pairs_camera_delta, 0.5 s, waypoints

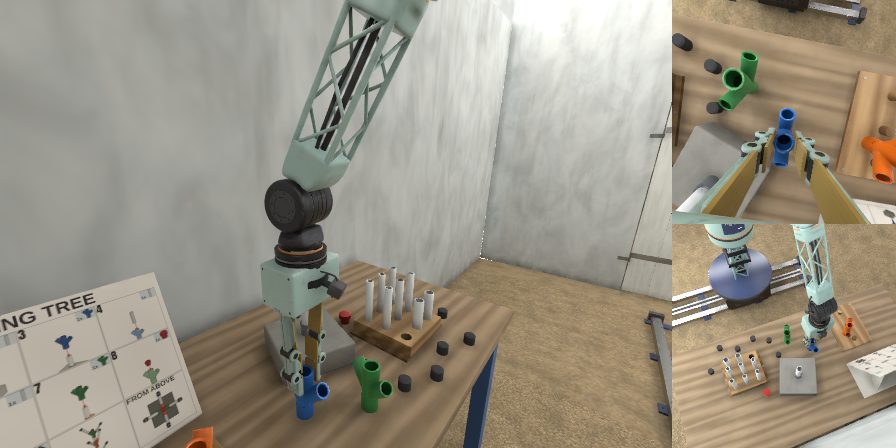R -62 291 598, 0 96 27, -62 21 -75, 35. Camera 534, 1 -96 -27

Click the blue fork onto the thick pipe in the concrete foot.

position x=+0 y=-64 z=-5 rotation rx=+0.1 ry=-6.4 rz=-1.9 grip=-35
